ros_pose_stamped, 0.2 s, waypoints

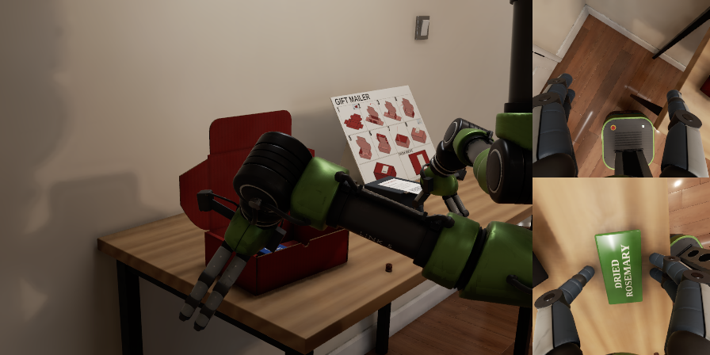R 155 -538 17, -9 -7 -99, -76 65 2, 77, tips 0 -47 145, 12 46 147, -12 48 147. L 500 88 122, 46 -5 -89, -10 -99 1, 126, tips 0 76 146, 12 -74 147, -12 -74 147. Base. Camera 273 820 501, 20 -94 -27, -98 -21 1
right_pose: {position: {x: 0.1553, y: -0.5383, z: 0.0173}, orientation: {x: 0.421, y: -0.905, z: 0.013, w: 0.055}}
right_gripper: {position: 0.0771}
right_thumb: {thumb_x: 0.0000, thumb_y: -0.0471, thumb_z: 0.1453}
right_index: {index_x: 0.0115, index_y: 0.0461, index_z: 0.1465}
right_middle: {middle_x: -0.0115, middle_y: 0.0482, middle_z: 0.1468}
left_pose: {position: {x: 0.4999, y: 0.0884, z: 0.1219}, orientation: {x: 0.970, y: -0.049, z: 0.238, w: 0.015}}
left_gripper: {position: 0.1261}
left_thumb: {thumb_x: 0.0000, thumb_y: 0.0755, thumb_z: 0.1458}
left_index: {index_x: 0.0115, index_y: -0.0739, index_z: 0.1467}
left_middle: {middle_x: -0.0115, middle_y: -0.0737, middle_z: 0.1466}
base: {forward: 0.0000, left: 0.0000, turn_left: 0.000}

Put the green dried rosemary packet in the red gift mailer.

right_pose: {position: {x: 0.1545, y: -0.5371, z: 0.0130}, orientation: {x: 0.421, y: -0.905, z: 0.010, w: 0.056}}
right_gripper: {position: 0.0602}
right_thumb: {thumb_x: 0.0000, thumb_y: -0.0422, thumb_z: 0.1453}
right_index: {index_x: 0.0115, index_y: 0.0411, index_z: 0.1465}
right_middle: {middle_x: -0.0115, middle_y: 0.0439, middle_z: 0.1468}
left_pose: {position: {x: 0.4999, y: 0.0885, z: 0.1217}, orientation: {x: 0.970, y: -0.049, z: 0.238, w: 0.015}}
left_index: {index_x: 0.0115, index_y: -0.0738, index_z: 0.1468}
